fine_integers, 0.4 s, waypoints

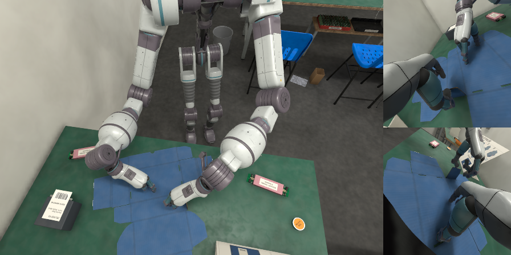R 629 -398 21, 1 0 -100, 62 78 0, 71, tips 20 -4 153, 21 120 154, 9 56 79. L 736 -226 68, 3 -9 -100, -30 95 -10, 23, tips 25 -30 129, 24 -92 135, 8 -55 93. Base. Camera 897 -194 930, -50 6 -86, 15 99 -2
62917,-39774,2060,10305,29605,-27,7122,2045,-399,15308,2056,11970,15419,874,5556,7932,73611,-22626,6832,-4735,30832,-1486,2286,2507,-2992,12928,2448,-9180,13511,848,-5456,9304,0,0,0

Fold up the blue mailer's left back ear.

62945,-39933,377,10345,29651,67,6687,2159,-170,15375,2159,11737,15520,873,5427,8718,74060,-28050,3417,-4719,30451,-3286,2851,2502,-2361,13479,2415,-9187,13511,818,-5406,9253,-5,-2,-3
